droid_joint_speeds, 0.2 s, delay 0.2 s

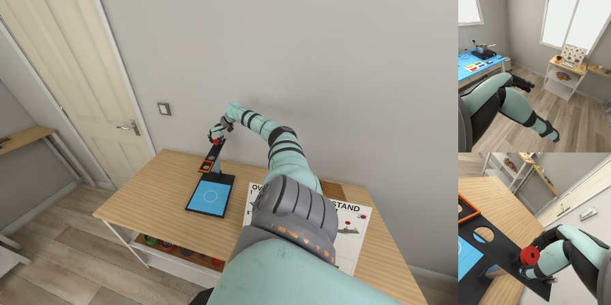R joints 20 79 -12 57 123 -73 -22, 438 -640 277, 0 0 -100, 98 22 0, 36, tips 13 15 105, 18 63 105, 3 63 105. L joints 10 144 11 121 -98 56 -57, 434 300 602, 64 -40 -65, -43 -89 13, 81, tips 13 10 103, 18 -89 104, 3 -89 105. Torso joints 429. Base. Head -60 37. Camera 37 -78 726, 40 -69 -60, -87 -50 0

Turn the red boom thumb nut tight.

[-0.03, 0.50, -0.70, 0.85, -1.54, 0.73, 3.08, 0.80, -0.001, -0.006, -0.002, -0.002, 0.009, -0.002, 0.002, -0.001, 0.000, -0.04, 0.02, 0.03, -0.02, 0.01, -0.01, 0.01, 0.00, 0.000, 0.000, 0.000, 0.000, 0.000, 0.000, 0.000, 0.000, 0.000, 0.000, 0.000, 0.000, 0.00, 0.00, 0.00]
